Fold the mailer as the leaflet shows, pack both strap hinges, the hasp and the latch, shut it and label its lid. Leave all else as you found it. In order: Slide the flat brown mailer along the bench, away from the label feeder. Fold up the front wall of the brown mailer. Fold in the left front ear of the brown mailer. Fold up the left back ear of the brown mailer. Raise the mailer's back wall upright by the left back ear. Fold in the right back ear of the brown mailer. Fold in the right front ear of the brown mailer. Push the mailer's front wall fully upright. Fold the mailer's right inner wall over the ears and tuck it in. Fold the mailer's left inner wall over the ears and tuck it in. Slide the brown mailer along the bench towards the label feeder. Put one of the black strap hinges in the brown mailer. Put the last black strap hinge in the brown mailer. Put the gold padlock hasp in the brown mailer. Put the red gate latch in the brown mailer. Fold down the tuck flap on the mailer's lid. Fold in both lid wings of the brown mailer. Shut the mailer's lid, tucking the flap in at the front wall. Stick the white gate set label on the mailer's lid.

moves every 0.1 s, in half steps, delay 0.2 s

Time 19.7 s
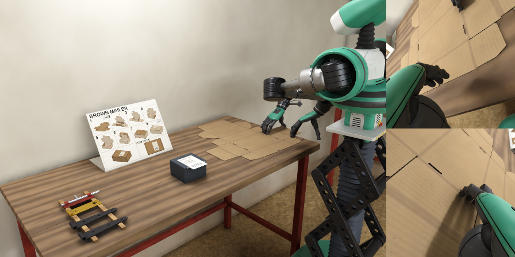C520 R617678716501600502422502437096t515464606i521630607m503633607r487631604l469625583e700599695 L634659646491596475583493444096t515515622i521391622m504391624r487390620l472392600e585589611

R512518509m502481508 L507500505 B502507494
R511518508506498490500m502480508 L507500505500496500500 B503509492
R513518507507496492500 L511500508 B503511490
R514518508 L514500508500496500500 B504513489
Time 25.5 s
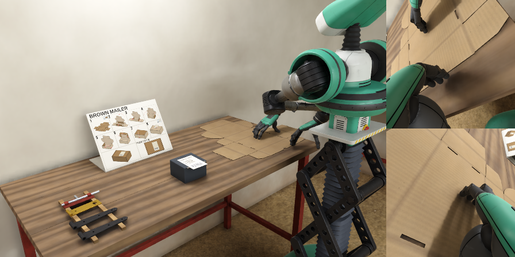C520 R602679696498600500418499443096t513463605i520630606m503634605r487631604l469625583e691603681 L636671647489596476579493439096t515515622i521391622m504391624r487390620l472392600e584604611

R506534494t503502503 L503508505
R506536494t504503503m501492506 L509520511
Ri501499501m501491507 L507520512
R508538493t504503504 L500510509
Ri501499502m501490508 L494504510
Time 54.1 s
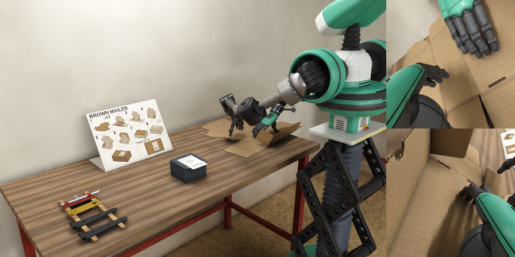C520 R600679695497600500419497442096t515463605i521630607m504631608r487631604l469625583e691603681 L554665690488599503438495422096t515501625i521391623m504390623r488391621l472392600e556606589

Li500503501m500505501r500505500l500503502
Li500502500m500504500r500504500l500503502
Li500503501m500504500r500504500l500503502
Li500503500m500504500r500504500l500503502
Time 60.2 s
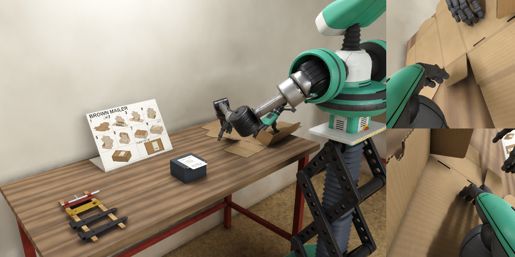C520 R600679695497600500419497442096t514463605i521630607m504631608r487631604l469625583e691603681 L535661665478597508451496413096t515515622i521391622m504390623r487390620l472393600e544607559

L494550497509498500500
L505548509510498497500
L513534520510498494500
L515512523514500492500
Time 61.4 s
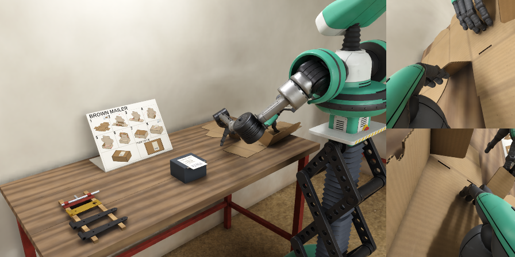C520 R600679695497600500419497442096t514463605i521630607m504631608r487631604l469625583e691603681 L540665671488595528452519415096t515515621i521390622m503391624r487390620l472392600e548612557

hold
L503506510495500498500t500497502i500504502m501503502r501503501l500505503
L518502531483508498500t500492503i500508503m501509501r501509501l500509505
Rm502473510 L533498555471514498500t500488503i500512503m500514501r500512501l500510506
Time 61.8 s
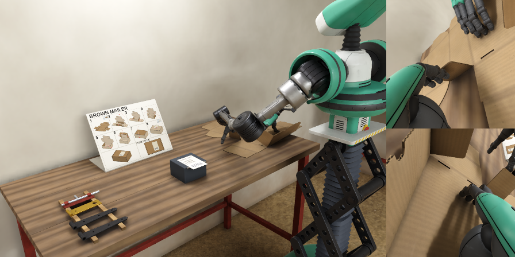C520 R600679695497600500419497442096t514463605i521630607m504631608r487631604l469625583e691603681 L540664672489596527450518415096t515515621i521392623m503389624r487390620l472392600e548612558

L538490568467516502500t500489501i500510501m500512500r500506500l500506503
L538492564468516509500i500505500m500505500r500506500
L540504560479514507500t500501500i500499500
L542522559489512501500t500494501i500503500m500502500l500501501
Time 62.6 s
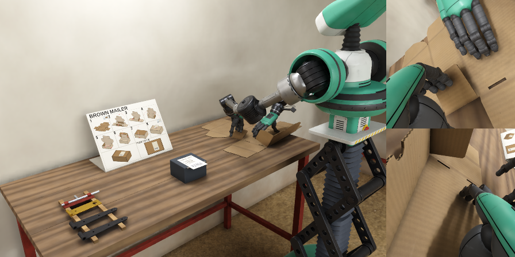C520 R600679695497600500419497442096t515463605i521630607m505631608r487631604l469625583e691603681 L554667691489599503437495423077t515499625i521408626m504406625r488405621l472404607e557605592

Rt504510507 Li500494500l500499500
hold
L502510508t500497500i501502500m500503500r500503500l500501500
L518500524501502497500t500495500i501504500m500505500r500506500l500505502
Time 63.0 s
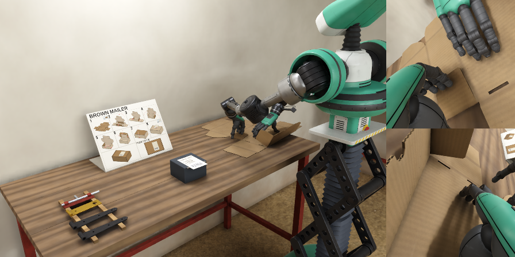C520 R600679695497600500419497442096t514463605i521630607m504631608r487631604l469625583e691603681 L556670692489599504437496422078t515500624i520409625m504405625r488405621l473404607e560606594

L530484538504504495500t500495500i501504500m500505500r500506500l500505502
L522460527t500495500i500504500m500505500r500506500l499506501
L504446507502500499500t500495500i500505500m500505500r500506500
L491462496t500495500m500505500r500505500l500504500
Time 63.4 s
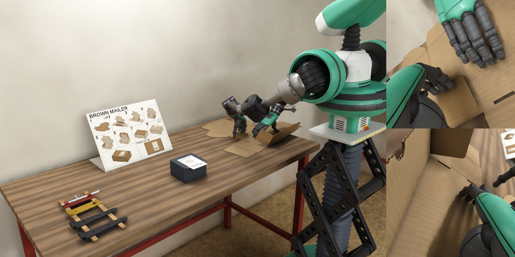C520 R600679695497600500419497442096t514463605i521630607m504631608r487631604l469625583e691603681 L559668696492599506436499423070t515496624i521413626m504410625r488410621l473410609e562605597

L490486494499500498500t500495500i500505500m500505500r500505500l500504500
L490502494t500495500i500505500m500505500r500505500l500505500
Rm501474510 L489508492t500495500i500505500m500505500r500505500l500504500
L487508489497500499500t500496500i500505500m500505500r500505500l500504500
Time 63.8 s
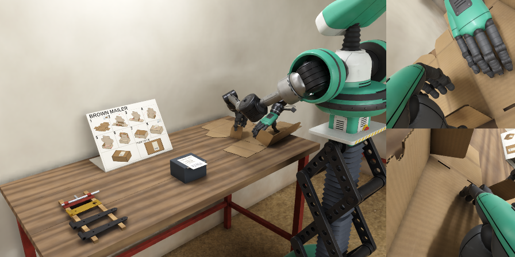C520 R600679695497600500419497442096t514463605i521630607m504631608r487631604l469625583e691603681 L559660696492599507436500423058t515490624i521418626m504416625r488417621l473416609e559604594

L484506488t500496500i500505500m500505500r500505500l500504500e487496489
L484506488499500498500t500496500i500505500m500505500r500505500l500504500
L485506490t500496500i500506500m500505500r500505500l500504500
L492506493t500496500i500506500m500505500r500505500l500504500
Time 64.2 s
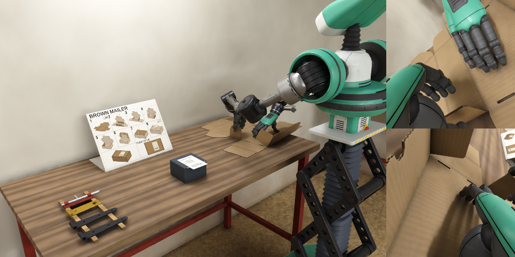C520 R600679695497600500419497442096t514463605i521630607m504631608r487631604l469625583e691603681 L557661693492600506436500424047t515485624i521425626m504422625r488423621l473422609e557604592

Lt500496500i500506500m500505500r500504500l500505500
L497504504t500496500i500506500m500505500r500504500l500504500
Lt500496500i500506500m500505500r500504500l500505500
Lt500496500i500506500m500505500r500504500l500505500
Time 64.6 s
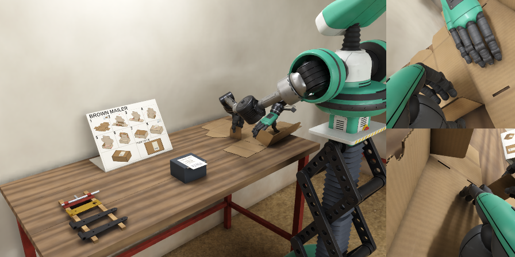C520 R600679695497600500419497442096t514463605i521630607m504631608r487631604l469625583e691603681 L555661690493600506436500424035t515480624i521432626m504429625r488429621l472427609e555605590

Lt500495500i500506500m500505500r500504500l500505500
Lt500495500i500506500m500505500r500504500l500505500
Lt499495500i500506500m500505500r500504500l500506500
Lt499495500i500506500m500505500r500504500l500506500
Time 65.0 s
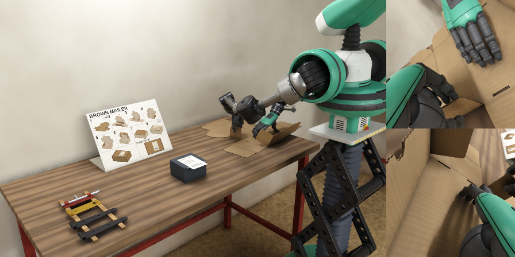C520 R600679695497600500419497442096t515463605i521630607m504631608r487631604l469625583e691603681 L555661690493600506436500424023t516476624i521440626m504435625r488434621l472433609e555605590

Lt500495500i500506500m500505500r500504500l500506500
Lt500495500m500505500r500504500l500506500
Lt500495500i500503499m500505500r500504500l500506500
Lt500495500m500505500r500504500l501505500
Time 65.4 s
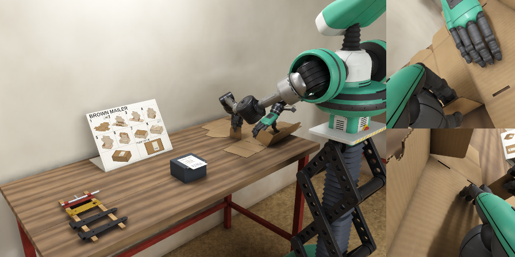C520 R600679695497600500419497442096t515463605i521630607m504631608r487631604l469625583e691603681 L555661690493600506436500423010t515469624i521447626m504441626r488439621l472441609e555605590

Lt500495500m500505500r500504500
Lt500495498i499504499m500501499r500507500l500505500
Lt501487495i499510496m500502498r500509500
Lt502479491i498515494m500504497
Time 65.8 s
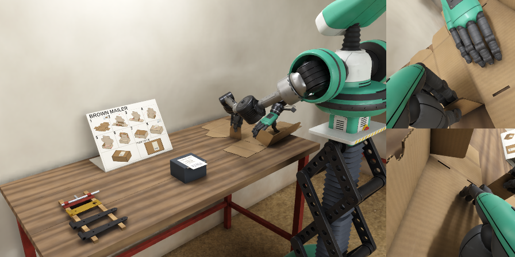C520 R600679695497600500419497442096t515463605i521630607m504631608r487631604l469625583e691603681 L555661690493600506436500423001t515465625i521449626m504447626r488444621l473447610e555605590

Lt503476490i498515493m500505497r500504498
Lt503476490i499515493r501505498
hold
Lt502475490i495513494m500503499r501504498
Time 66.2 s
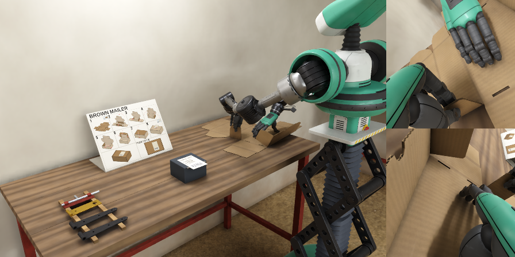C520 R600679695497600500419497442096t514463605i521630607m504631608r487631604l469625583e691603681 L555661690493600506435500424000t515463624i520451625m504449624r487449623l472451610e555605590

R515540498 Lt502475489
R514522497
R512504498 Li501515494
R508488498m502476509
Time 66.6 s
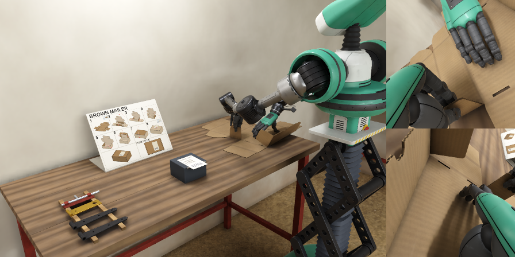C520 R600679695497600500419497442096t515463605i521630607m504631608r487631604l469625583e691603681 L555661690493600506435500424000t515463624i518451625m504449624r487449622l472451610e555605590

R504480500t502503502m502483506 L495502503
R501482502502502495500t498495497 L486502499500504500500
R497488502t497492495m500508498 L478504494500510500500
R496494500501504497500m499521493 L473504492500512500500
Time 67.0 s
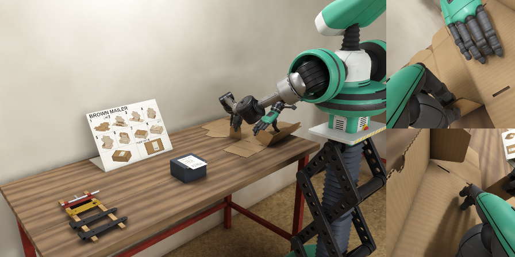C520 R602675695499600499418499442096t518472611i521630607m505608617r487631604l469625583e693602682 L555661691493600506435500424000t515463624i519451625m504449624r488449622l472451610e555605590

R496498500499504498500m499521491 L473502492500512500500
R497500499500504500500 L473502492500512500500
R497502499500504500500 L475502491500514500500
R500508500m500502499 L475502491500514500500t501476490i500516493r500501499
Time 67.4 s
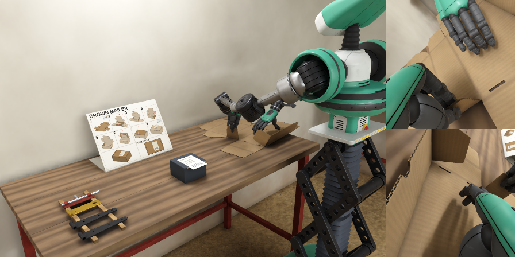C520 R601674695501600500417501444096t515464606i521630607m504625612r487631604l469625583e693601682 L550661690494600506429500429000t515463624i519450625m504450624r488451621l472451610e555603592

R498512501500502500500 L477502492500512500500
R500520500 L485502494
R500524500 L495502498498502501500
R500516500 Lt499476490i497515493m501501500
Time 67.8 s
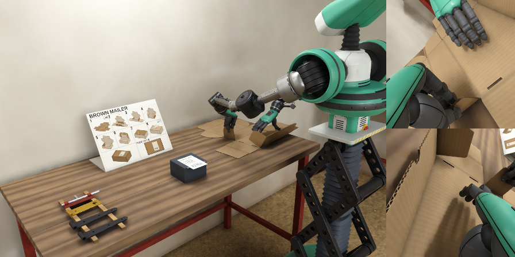C520 R601675695501600500416501446096t515464606i521630607m504630608r487631604l469625583e693601682 L545661688495600507423501436000t516463624i521450626m504450623r488452620l472451610e556600595

hold
hold
Rm499499501 Li495514494
hold
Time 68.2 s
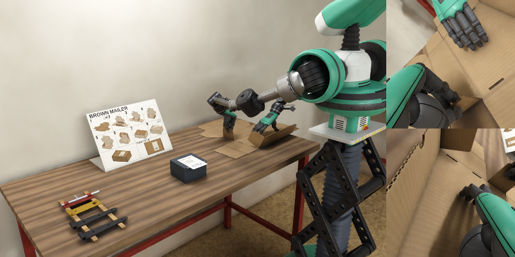C520 R601678695501600500416500446096t515464606i521630607m505631608r487631604l469625583e692603681 L544661688495600507423500437000t517464624i525451625m504450624r488452620l472451610e556599596

R500508500 Li494515493
R500514500499502498500
R500518500
R501522497m498498502
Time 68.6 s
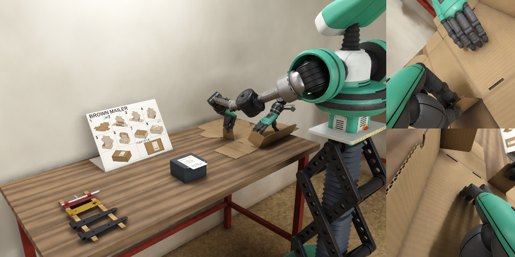C520 R601678695500600500416500446096t515464606i521630607m505631607r487631604l469625583e692603681 L544661688495600507423500437000t517463624i524450626m505450624r488452620l472451610e556599596

R502526499m498497503
R503528498
R503530498m498495505
R503532498t499501502m497495505
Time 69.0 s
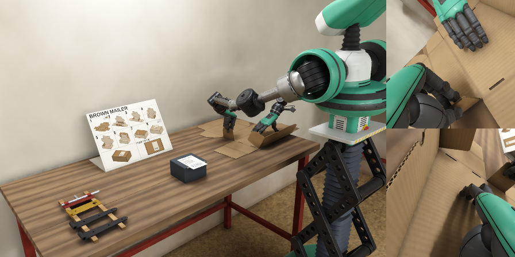C520 R600679695499600499415499447096t515463605i521630606m505633606r487631604l469625583e691603681 L544661688494600507423500436000t518464624i527451625m505450624r488452620l472451610e556599596

Rt499502503i500499501m497494506
Li493516493
Rm497493506
hold
Rt499503503m497492506
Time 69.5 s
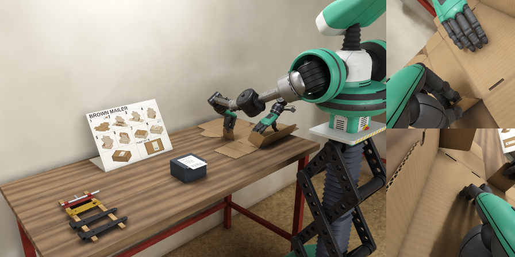C520 R600679695498600499415498447096t516463605i521630607m505633606r487631604l469625583e691604681 L544661688494600507423500436000t517463624i525450626m505450624r488452620l472451610e556599596

L495502503 B500499501
R503532496m497492507 L495502503500502500500 B501497502
R501532493t499503504m497491507 L494502501 B501495503
R501532493t499504504 L492502502500502500500 B501494504
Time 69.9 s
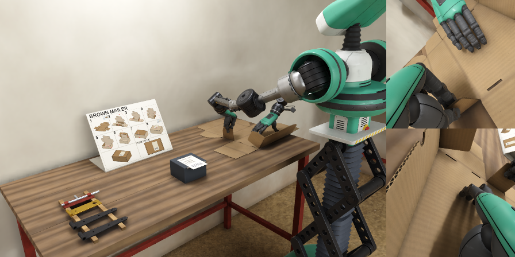C520 R600679695498600499416498446096t515463605i521630607m505632606r487631604l469625583e691604681 L544661687495600507423500437000t514463624i519450625m505450624r488452620l472451610e556599596

R501532490501502493500t498504504m497490507 L491502500 B501492505
R500534488501504493500i501500500m497490507 L491502500500502500500 B502491505
R500534488t498504504 L491502500498504501500 B502491506
R499534489501502493500m497489507 L492502502 B502491506
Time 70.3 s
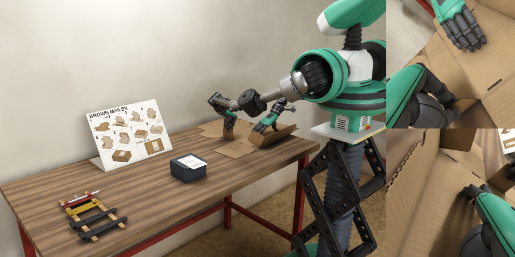C520 R600679695498600499416498446096t515463605i521630607m504632607r487631604l469625583e692604683 L544661687495600507423500437000t514463624i519450625m505450624r488452620l472451610e557599596

R499534489501502493500 L491504500500502500500 B502490506
R499534489501502493500m497489508 L490504499500502500500 B501490506
R500534491m497488508 L491504500 B501492506
R502534492501502493500t497505504 L493502499500502500500 B501493505
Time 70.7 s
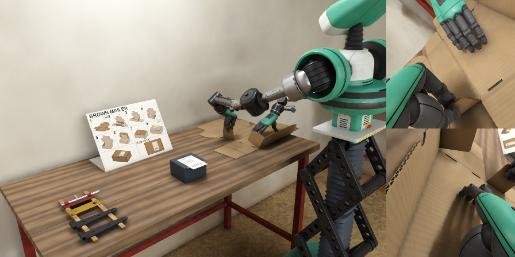C520 R600679695498600499416498446096t516463605i521630607m504632607r487631604l469625583e694604687 L545661687494600507422500437000t514463624i519450625m505450624r488452620l472451610e560599598

R501534493t497505505 B501494503
R503534496500502491500t497505505m497487508 L492504502499502498500 B501496502
R503534498i499500500
Rm497486508
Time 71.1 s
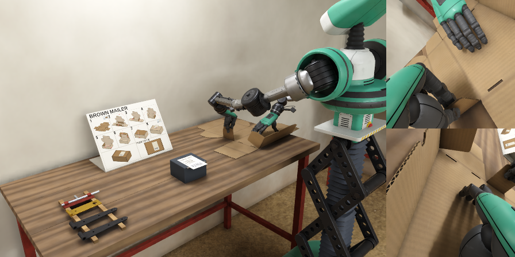C520 R600679695498600499416498446096t516463605i522630607m504632607r487631604l469625583e695604690 L545661687494600507423500437000t514463624i519450625m505450624r488452620l472451610e561599598

R503536501501500493500
Rt497505504m497486508
Rm497486508
Rt497505505m497485509
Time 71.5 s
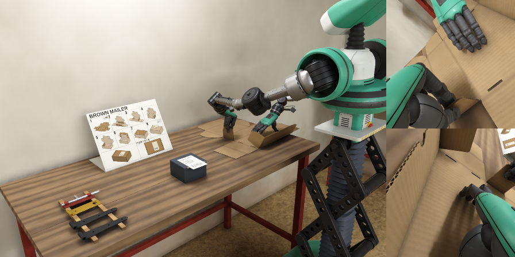C520 R600679695498600499416498446096t515463605i521630607m504632607r487631604l469625583e695604690 L545661687495600507422500437000t514463624i519450625m505450624r488452620l472451610e562599599

hold
hold
L496504505
Rm497484509 Lt503477491r500501499
Rt496506505
hold
hold
Rm497483508
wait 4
Rm498483509
Rm498482509
hold
hold
hold
L503502501508492510500
Rm497481509 L512500498517486518500
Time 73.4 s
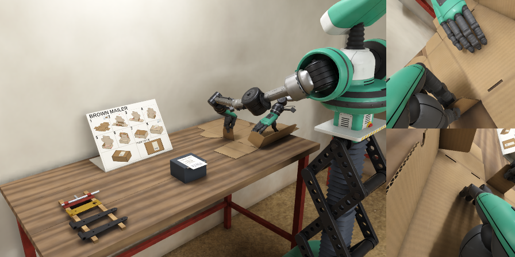C520 R600679695498600499416497446096t515463605i521630607m504631607r487631604l469625583e695604690 L545661687495600507422500437000t514463624i519450625m505450624r488452620l472451610e562599599

Rt496507506m497481509 L518500492522486522500
L519500489523488521500
L522502486524492523500
L523504483524496523500
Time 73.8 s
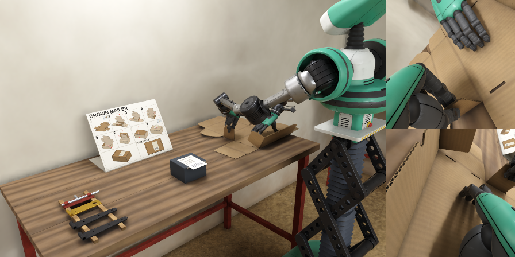C520 R600679695498600499416497446096t515462605i521630607m504631607r487631604l469625583e695604690 L547661687483597516427499431000t513463624i519451625m505450624r487451620l472451610e558606585

L524508477524500523500
Rm497481509 L527510474523500524500
Rt495507506 L529516470519500522500
L533522468515500515500
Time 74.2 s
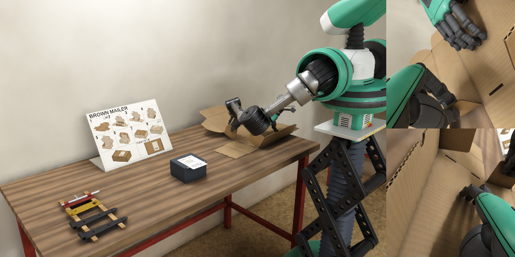C520 R600679695498600499416497446096t515462605i521630607m504631607r487631604l469625583e695604690 L551660684466588533430500429000t512463624i519451625m505449625r487450621l472451610e557611569

Rm497480510 L531528469499502498500t507476490i500515493l501501499
L527534474484500484500
L517534481475500475500t509476490i500513495l500502499
L509534488472500474500t510475490i498510496l499501500
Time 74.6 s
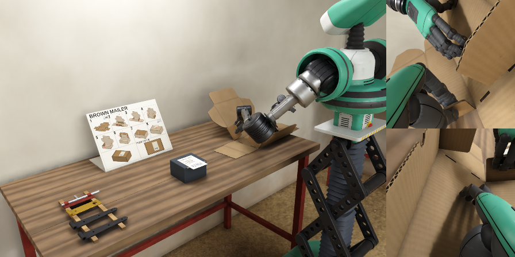C520 R600679695498600499416497446096t515463605i521630607m504631608r487631604l469625583e695604690 L557662678458580543430500429000t510464624i520452625m505450624r487450620l472450610e558613558

L504526495480500481500t511475490i499511495
Lt511476490i501515493
Li499513494l499502499
Rm498479509
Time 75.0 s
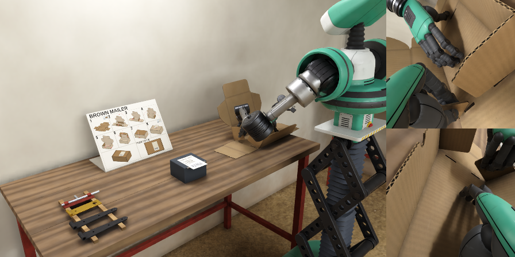C520 R600679695497600499416497446096t514463605i521630607m504631608r487631604l469625583e695604690 L560665675469590531429500429000t511463624i520451625m505449624r487449621l472450610e557613562

Rt496508506 L495516498495498496500t510478491i499512495
L494528501492498493500t510480493m499501499
L493542504489498488500t510482493i500511495
L491550505486498487500t508483494i499509496
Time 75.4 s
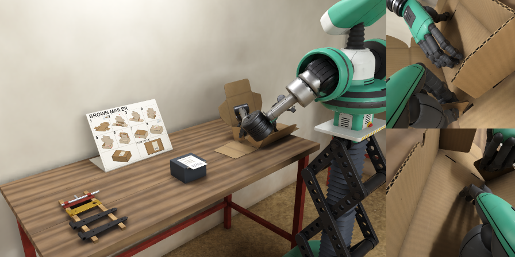C520 R600679695497600499416497446096t514463605i521630607m504631608r487631604l469625583e695604690 L561666675470591530429500429000t512463624i521451625m505449624r487449621l471450609e557613562

Rt497508506 L488544507487500489500t505484494m500500501
Rt498508506 L486532508491500491500t502486495
Rm499479509 L489528504t500487495
L489530501t499487496i499509497m500501499l500501500
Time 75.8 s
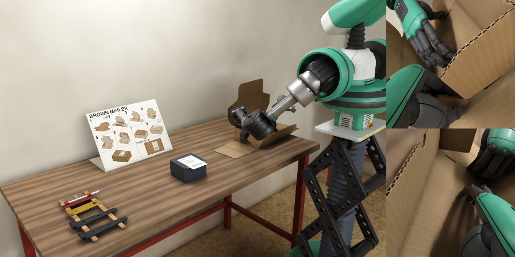C520 R600679694497600499416497447096t513463605i521630607m503631608r487631604l469625583e695605690 L561672675477595523429500429000t519463624i522450625m504448625r487450620l471450609e559613566

Rt499508507 L491534500497498499500t498485494i498510496m501502498r501500500l502501500
Rm500478510 L491538500
R505538504
Rt500508507 L488538500t500484495i500508497r500499500
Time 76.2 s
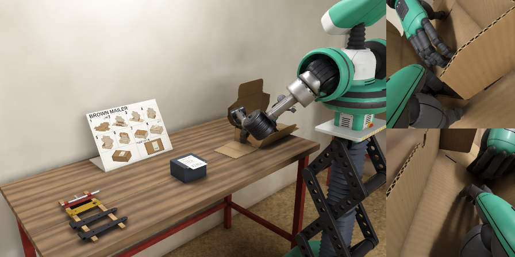C520 R600679694497600499416497447096t513463605i521630607m503631608r487631604l469625583e695605690 L561672675478595523430501429000t518464624i521452625m504450624r488450620l472451609e559614567

Lt500484495
hold
hold
R506506506t500507506i500498502m500484508r500498502l501499502
R512476514t501510509i500492507m501488509r500492507l502494507 L490542499
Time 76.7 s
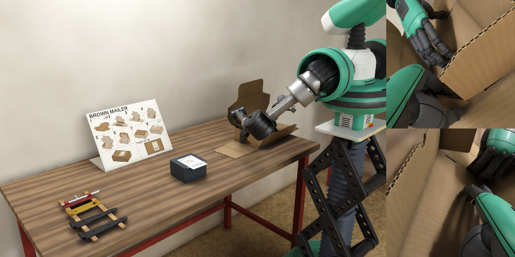C520 R600679694497600499416497447096t514463605i521630607m503631608r487631604l469625583e695605690 L561672675478595523430501429000t518464624i521452625m505450624r488449620l473451609e559614567

R530462538t502511509i500488510m502488509r500488510l503491510
R547456559t501508507i500487510m501492508r500488509l502491509
R557460569501500497500t500506505i500487509m500490508r500488508l501490509
R560464574503498501500t500504503i500487508m500490506r500488507l500489508 L490540499
